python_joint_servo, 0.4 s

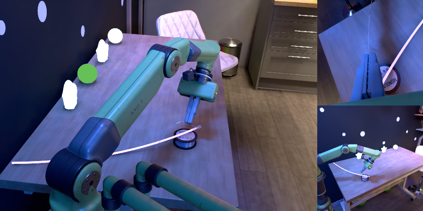R joints -18 61 46 -68 148 -71, 404 107 981, -57 -31 -76, -48 88 0, 0. Camera -190 -466 1512, 56 67 -50, 78 -62 4
arm.servo_j([-0.323, 1.073, 0.801, -1.178, 2.590, -1.235])
arm.gripper.move(0.000)

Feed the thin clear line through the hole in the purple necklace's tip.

arm.servo_j([-0.323, 1.081, 0.789, -1.184, 2.597, -1.240])
